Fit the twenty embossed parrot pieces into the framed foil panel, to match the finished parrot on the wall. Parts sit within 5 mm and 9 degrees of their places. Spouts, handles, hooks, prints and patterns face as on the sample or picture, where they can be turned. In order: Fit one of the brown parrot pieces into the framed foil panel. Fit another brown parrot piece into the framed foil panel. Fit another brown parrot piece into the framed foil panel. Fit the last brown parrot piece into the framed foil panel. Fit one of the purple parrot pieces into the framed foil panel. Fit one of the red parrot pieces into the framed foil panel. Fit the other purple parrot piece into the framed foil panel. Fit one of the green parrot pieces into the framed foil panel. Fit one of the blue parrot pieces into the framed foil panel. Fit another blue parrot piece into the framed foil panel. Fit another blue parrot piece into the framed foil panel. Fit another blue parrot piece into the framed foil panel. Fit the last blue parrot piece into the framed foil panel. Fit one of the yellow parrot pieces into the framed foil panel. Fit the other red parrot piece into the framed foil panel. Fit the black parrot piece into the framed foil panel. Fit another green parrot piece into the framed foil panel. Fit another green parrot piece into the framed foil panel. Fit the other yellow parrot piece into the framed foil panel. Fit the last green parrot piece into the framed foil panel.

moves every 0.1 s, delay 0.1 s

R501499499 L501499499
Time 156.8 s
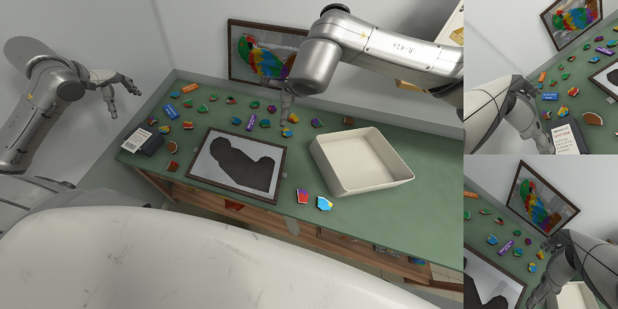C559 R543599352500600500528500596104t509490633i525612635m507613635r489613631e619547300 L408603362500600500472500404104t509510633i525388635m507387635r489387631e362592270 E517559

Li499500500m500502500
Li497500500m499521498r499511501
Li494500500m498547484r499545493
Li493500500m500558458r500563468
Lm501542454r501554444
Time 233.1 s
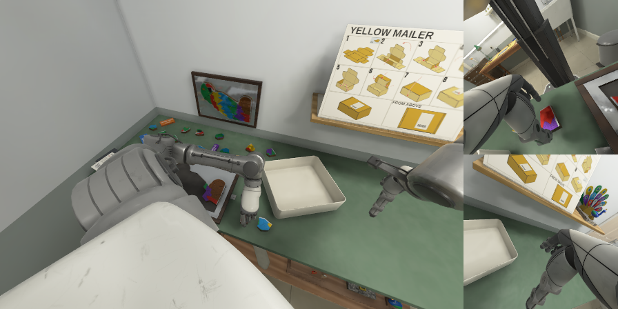C547 R602603306500600500576500564104t509490633i525612635m507613635r489613631e636551221 L514668321499600500511500599044t512491634i516408636m507453580r489456571e435605352 E550547

L500507500501500499500
L500511500
L500513499i500501500
L500511499500500500500t501496500i500504500
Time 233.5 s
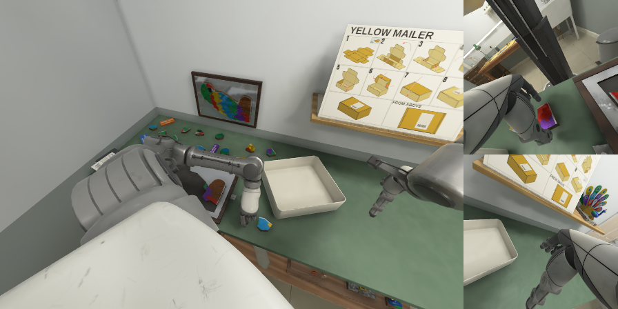C547 R602603306500600500576500564104t509490633i525612635m507613635r489613631e636551221 L514672322500600500511500599044t512491634i516408636m507453580r489456571e435606351 E550547

L500507499t501493500i500508500
Lt502490500i500510500
Lt501490500i500506500
Li500505500
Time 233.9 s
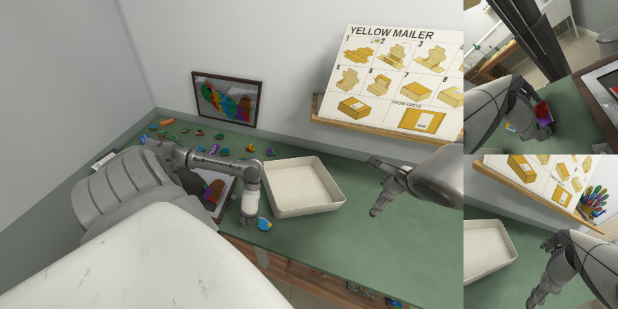C547 R602603306500600500576500564104t509490633i525612635m507613635r489613631e636551221 L514675322500600500511500599033t513483634i516416636m507453580r489456571e436608350 E550547

Lt499501500
Lt499498500i501509499m500500497r500500497
Lt499498500
L500498499t500492499i501509499m500500496r500500497
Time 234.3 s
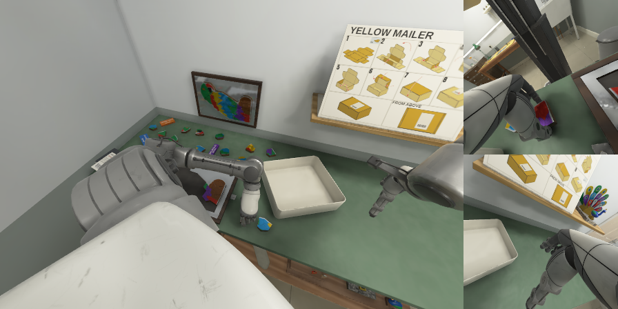C547 R602603306500600500576500564104t509490633i525612635m507613635r489613631e636551221 L514675322500600500511500599033t513485634i516418636m507453579r489456569e436608350 E550547

L499492498t501491499i501507499m500500497r500500497
L499484498t500491499m500500497r500500497
L497479499500497500500t500492499m500500497r500500497
L493479501500493500500t500492499i500508499m500500497r500499497e488491501
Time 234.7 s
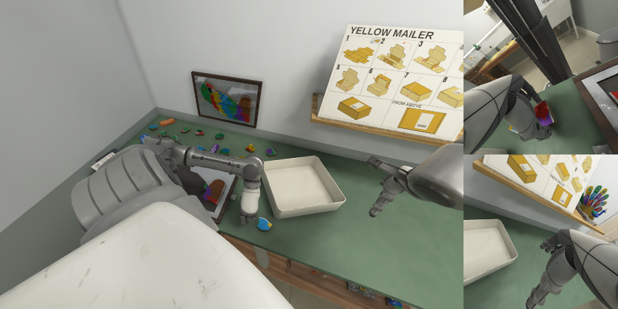C547 R602603306500600500576500564104t509490633i525612635m507613635r489613631e636551221 L514670322500600500510500599033t513484634i517418636m507453574r489456566e435606351 E550547

L486482503500486500500
L480486504500480500500t500493499m500500497r500499498
L472490506500472500500
L466494507500466500500
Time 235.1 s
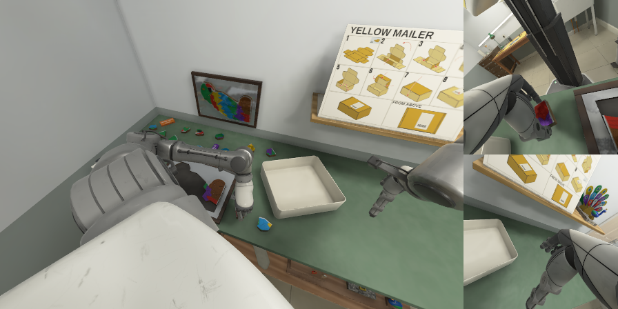C547 R602603306500600500576500564104t509490633i525612635m507613635r489613631e636551221 L507664323500600500487500599033t513484634i516418635m507453571r489455563e425600350 E550547

L461497509500462500500
L459499509500460500500e439467462
L460502509500460499500
L461504509501461499500
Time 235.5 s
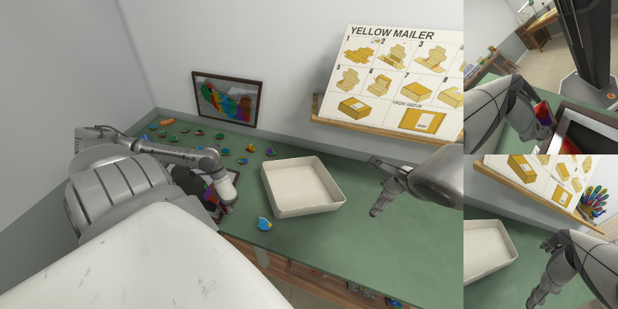C547 R602603306500600500576500564104t509490633i525612635m507613635r489613631e637551220 L491663328500600500436500577033t513485634i516418635m507453570r489455562e400586338 E550547

L466505508501466500500
L472506506501472500500
L479506504501479500500
L485506502501486500500e488505472
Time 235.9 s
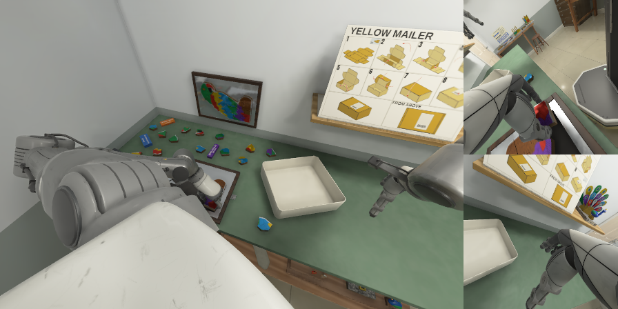C547 R602603306500600500576500564104t509490633i525612635m507613635r489613631e637551221 L477665332500600500407500538033t513485634i516418635m507453570r489455562e381578316 E550547

L492504501500493500500e495507484
L498502500e499506494
Le500503499
L500500498501500501500
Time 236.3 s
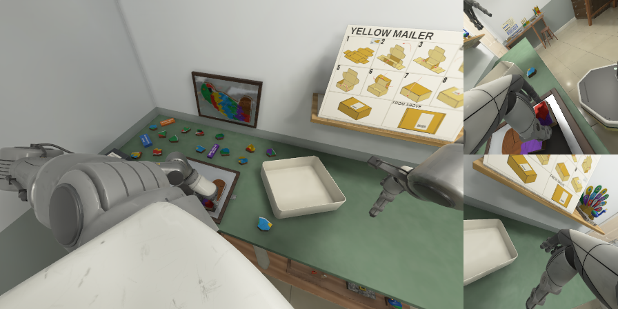C547 R602603306500600500576500564104t509490633i525612635m507613635r489613631e637551221 L476667332501600500405501532033t513485634i516418635m507453570r489455562e379580312 E550547

hold
hold
L501502498
L502506498
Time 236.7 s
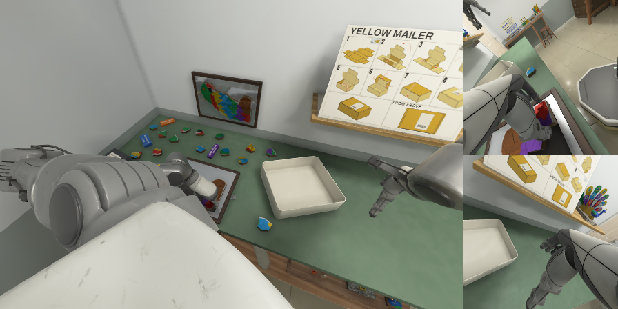C547 R602603306500600500576500564104t509490633i525612635m507613635r489613631e637551221 L475667332500600500405500532033t513485634i516418635m507453570r489455562e379580311 E550547

L502508498500499500500
L501507499
L501504501
L501502502
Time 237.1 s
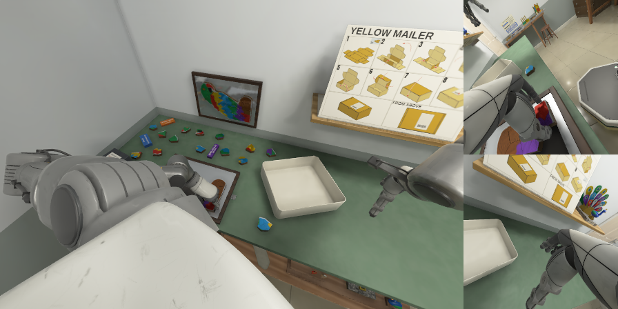C547 R602603306500600500576500564104t509490633i525612635m507613635r489613631e637551221 L476670332500600500405500531033t513485634i516418635m507453570r489455562e380584311 E550547

L501501501
L501502500
L501502499
L501502498t500494500i500505500m500499500
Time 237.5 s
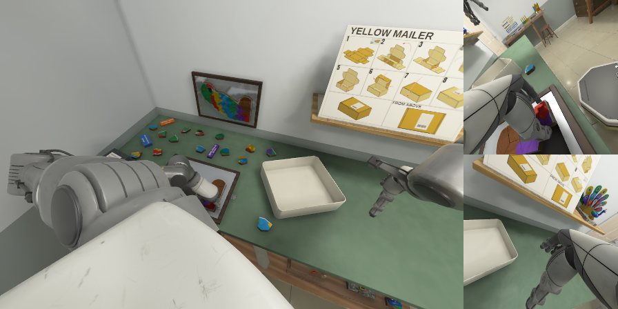C547 R602603306500600500576500564104t509490633i525612635m507613635r489613631e637551221 L477672333500600500405500531033t513485634i516418635m507453570r489455562e381585311 E550547

L500502498t500498500i500502500
Lt500501500i500499500m500501500
Lm500501500
Li500498500
Lt500501500
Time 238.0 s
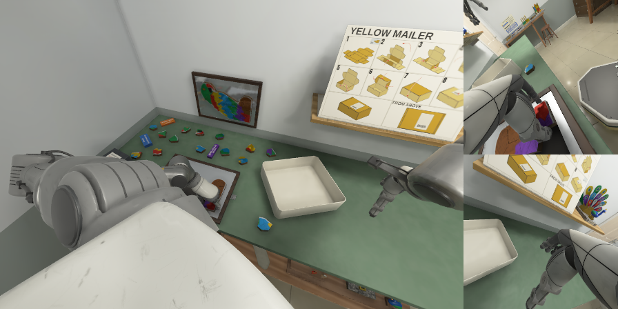C547 R602603306500600500576500564104t509490633i525612635m507613635r489613631e637552221 L477672333500600500405500531035t512487634i516418635m507453570r489455562e381585311 E550547

Lt499503500i500495500
Lt499504500i500490500m500500503r500501503
Li501489500m500500506r500501505
Lt500501500i501490500m500500507r500501506
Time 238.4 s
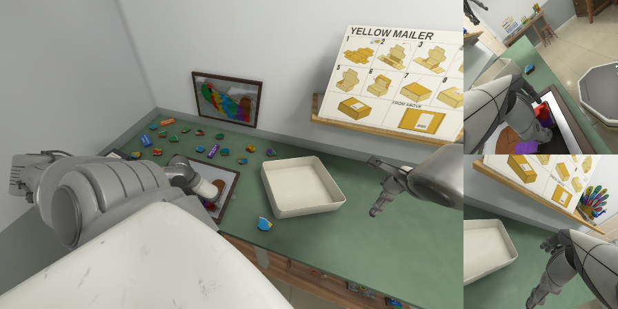C547 R602603306500600500576500564104t509490633i525612635m507613635r489613631e637552221 L477672333500600500405500531042t512490634i516411635m507454573r489456565e381585311 E550547

L500499499t500498500m500500506r500501505
L503490502500499500500m500499504r500500504
L509480508500497500500t500499500i500501500m500499503r500500503
L517475516500495500500
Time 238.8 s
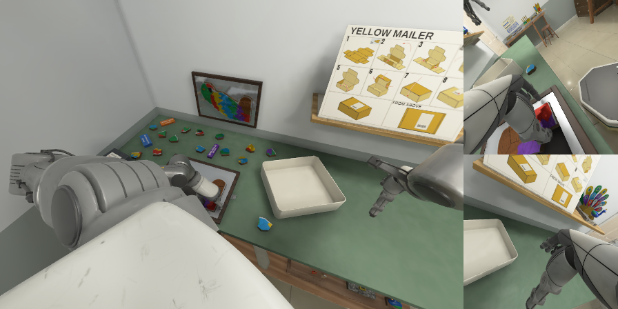C547 R602603306500600500576500564104t509490633i525612635m507613635r489613631e637551221 L478668334500600500404500529043t512489634i517406635m507453579r489456571e381584312 E550547

L525475524500492500500t500496500i500506500m500500499r500500499
L535476535500489500500t500501500i500502500m500501500r500501500
L542477542500487500500r500501500e529526528
L547478548501486500500t500497500i500505500m499500500r500500499
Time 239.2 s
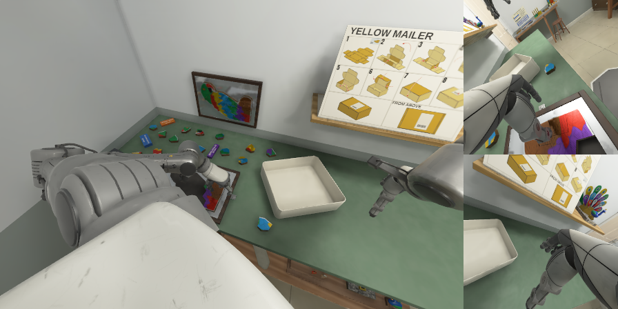C547 R602603306500600500576500564104t509490633i525612635m507613635r489613631e637551221 L492659348499600499401500515041t512488634i517410635m507453580r489457571e389590322 E550547

L550480550501485500500t500501500i499502500m500500501r500499500
L551482551501484499500t500502500
L551483550501484499500t500500499r500500501e550528531
L550487550501484499500t500499500
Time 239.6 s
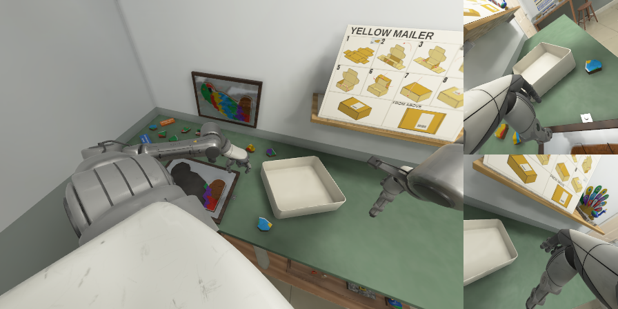C547 R602603306500600500576500564104t509490633i525612635m507613635r489613631e637551220 L511652367500600499400500495040t512489634i516412635m507453581r489456571e402598333 E550547

L550493551501484500500t500498500
L551502551501484500500
L551510551501484499500
L550517550502484499500
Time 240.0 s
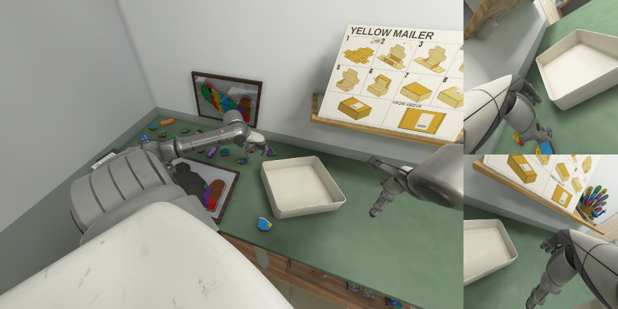C547 R602603306500600500576500564104t509490633i525612635m507613635r489613631e637551220 L532651389499600498404499472038t512487634i516412635m507453581r489457571e426607345 E550547

L548522547502485500500
L542525541502487500500
L534526533502489500500
L524524524502492500500
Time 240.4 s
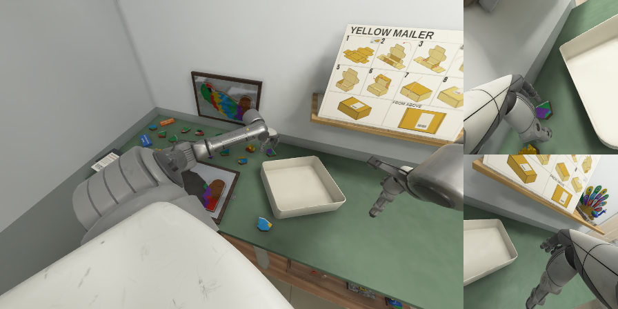C547 R601603305500600500576500564104t509490633i525612635m507613635r489613631e636551220 L552661410500600498413499451038t512487634i516412635m507453581r489457571e457614350 E550547

L516520515502495500500
L507513507502497499500
L501508501
hold
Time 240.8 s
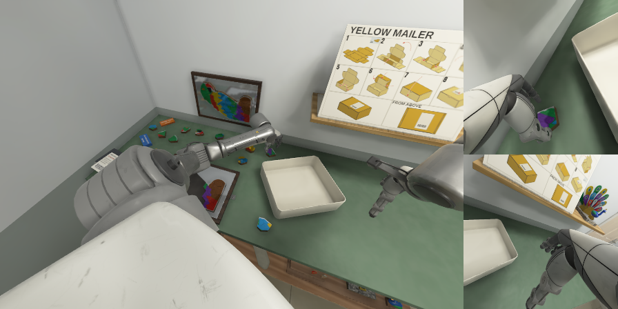C547 R601603305500600500576500564104t509490633i525612635m507613635r489613631e636551220 L557667415500600499415500447038t512487634i516412635m507453581r489457571e464615350 E550547

hold
hold
L500503499
L500507499
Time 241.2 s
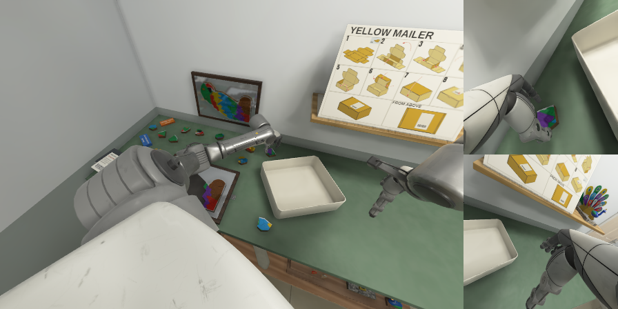C547 R601603306500600500576500564104t509490633i525612635m507613635r489613631e636551220 L557669415500600500415500447038t512487634i516412635m507453581r489457571e465616349 E550547

L499511498
L499513498i500502500
L499511499t500497500i500505500
L500506499t501494500i500509500
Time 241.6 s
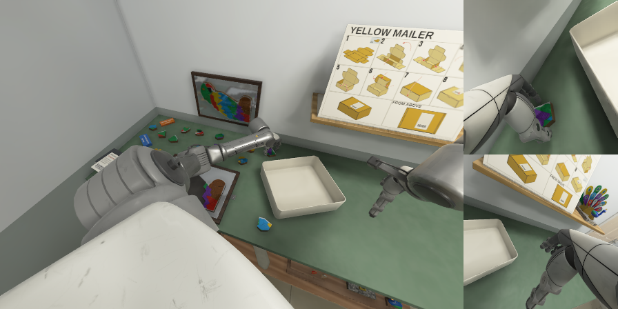C547 R601603306500600500576500564104t509490633i525612635m507613635r489613631e636551220 L557673415500600500415500447038t512487634i516413635m507453581r489457571e465617348 E550547

L500502499t501491500i500510500
Lt501491500i500505500
Lt501492500i500505500
Lt499501500m500500499
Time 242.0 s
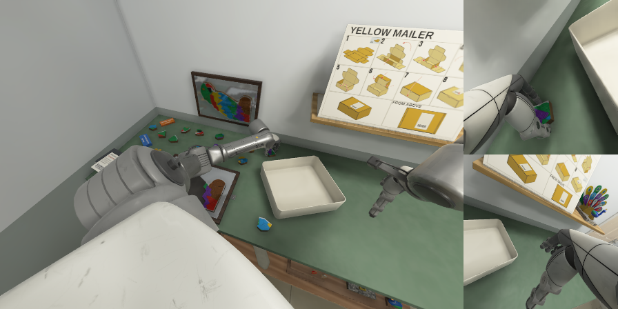C547 R601603306500600500576500564104t509490633i525612635m507613635r489613631e636551220 L557675415500600500415500447027t514479634i516420636m507453581r489457571e466618348 E550547

Lt499498499i501510498m500500497r500500497
Lt500496499i502511498m500500496
L499498498t501489498i502511498m500500496r500500497
L499493498t501488499i501509499m500500497r500500497
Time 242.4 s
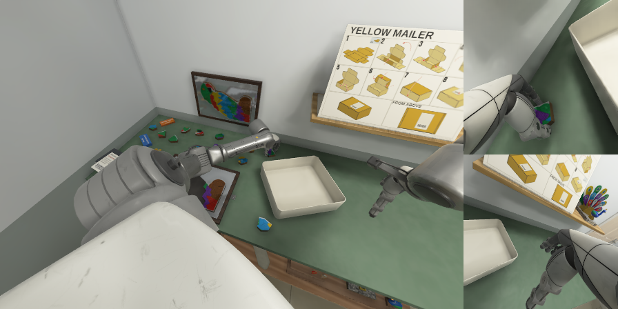C547 R601603306500600500576500564104t509490633i525612635m507613635r489613631e636551220 L557675415500600500415500447027t513482634i517424635m507453577r489457568e466618348 E550547

L499487498t501488499m500500497r500500497
L496483496500503501500t501490499m500500497r500500497
L491482492500506501500t501491499i501510498m500500497r500499497
L482482485500512500500t501491499m500500497r500499497
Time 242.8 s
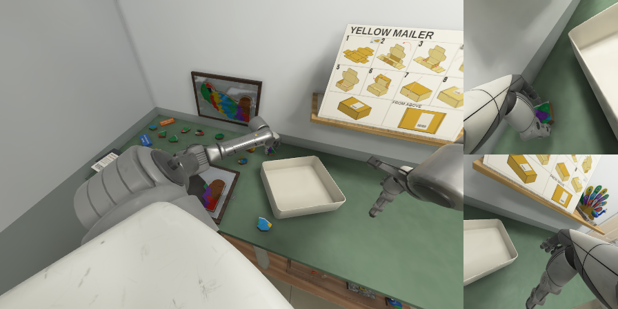C547 R601603306500600500576500564104t509490633i525612635m507613635r489613631e636551220 L555670414500600500414500449027t513481634i516423636m507453573r489456565e464617349 E550547

L472483478500517500500
L463485470499524500500t501491498m500500497r500499497
L455487464499530500500e449479503
L449489460499534500500e448476501
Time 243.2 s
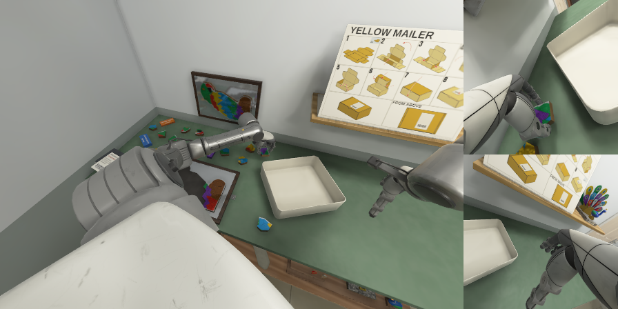C547 R601603305500600500576500564104t509490633i525612635m507613635r489613631e636551220 L543664404500600501403500475027t513481634i516423636m507453570r489455562e448612350 E550547

L446491457499536500500t501490499m500499499r500498499
L446494456498536500500
L446495456498537501500
L446497457498537501500t501490499m500499499
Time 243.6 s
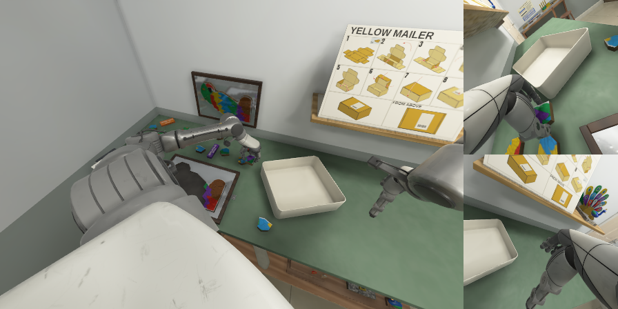C547 R602603306500600500576500564104t509490633i525612635m507613635r489613631e637551220 L521661387500600501403500526027t513481634i516423636m507452568r489453560e426601350 E550547

L446499457498537501500
L445500456498536501500
L445501456499536501500
L445503456499537501500
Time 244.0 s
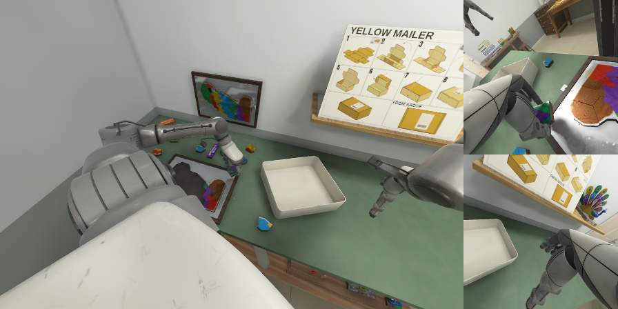C547 R602603306500600500576500564104t509490633i525612635m507613635r489613631e637551220 L499661369500600501430499571028t513481634i516423636m507452568r489453560e412590347 E550547

L446504456498536501500
L447505457498536501500
L448505459499535501500
L454506464499530501500
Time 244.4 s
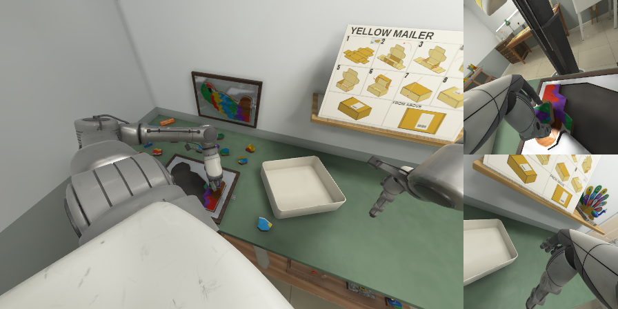C547 R602603306500600500576500564104t509490633i525612635m507613635r489613631e637551220 L477663352501600501474499597028t513481634i516423636m507452568r489453560e402581343 E550547

L462506470499525501500
L472507478499518501500
L482506484500512501500
L490504491500507501500
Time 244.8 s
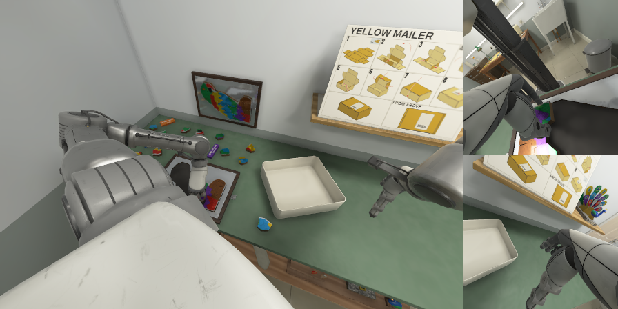C547 R602603306500600500576500564104t509490633i525612635m507613635r489613631e637551221 L462666341500600500506500600028t513481634i516423636m507452568r489453560e397575340 E550547

hold
hold
hold
L499504497500499500500
